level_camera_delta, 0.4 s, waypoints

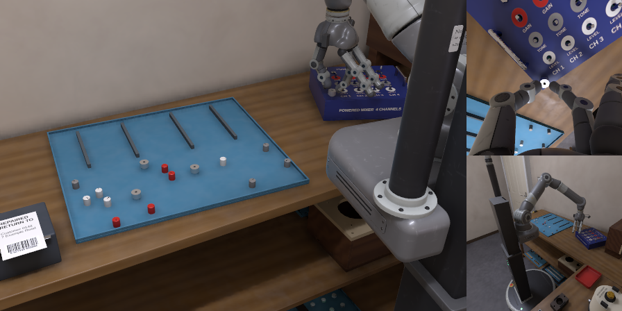R 275 638 1348, 4 100 -3, 80 -5 -60, 14, tips 0 -17 176, 30 122 160, 0 20 181, -30 124 157. Base. Camera 1549, 0 55 84, 100 0 0

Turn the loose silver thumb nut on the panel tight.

R500499498500392500495t500500500i500504496m500495497r500500500 B500500500
